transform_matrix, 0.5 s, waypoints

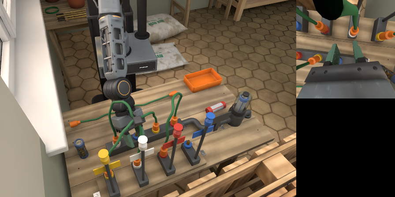R 649 -11 113, 57 18 -80, 43 -90 10, 38. Base. Camera 1049 -69 752, -66 17 -73, 23 97 1
matrix: 0.700 0.427 0.572 0.649 0.401 -0.898 0.179 -0.011 0.591 0.104 -0.800 0.113; gripper: 0.038
base: 0.000 0.000 0.000

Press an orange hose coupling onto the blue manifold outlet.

matrix: 0.565 0.764 0.312 0.535 0.817 -0.571 -0.081 -0.035 0.116 0.300 -0.947 0.118
